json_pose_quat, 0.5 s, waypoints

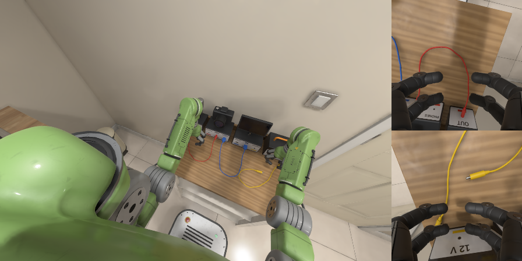R 555 -241 61, 0 1 -100, 16 99 1, 24, tips 18 -20 131, 18 20 130, -18 20 131, -18 -20 131. L 460 216 129, 0 0 -100, -17 98 0, 40, tips 19 28 131, 18 -28 131, -18 -28 131, -18 28 131. Base. Camera 103 31 747, 56 26 -79, 42 -91 0
{"right": {"position": [0.555, -0.241, 0.061], "rotation": [0.001, -0.081, -0.997, -0.004], "gripper": 0.024, "thumb": [0.018, -0.020, 0.131], "index": [0.018, 0.020, 0.130], "middle": [-0.018, 0.020, 0.131], "ring": [-0.018, -0.020, 0.131]}, "left": {"position": [0.460, 0.216, 0.129], "rotation": [0.000, -0.088, 0.996, -0.001], "gripper": 0.040, "thumb": [0.019, 0.028, 0.131], "index": [0.018, -0.028, 0.131], "middle": [-0.018, -0.028, 0.131], "ring": [-0.018, 0.028, 0.131]}, "base": [0.000, 0.000, 0.000]}

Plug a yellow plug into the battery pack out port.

{"right": {"position": [0.567, -0.291, 0.057], "rotation": [0.000, -0.108, -0.994, 0.001]}}
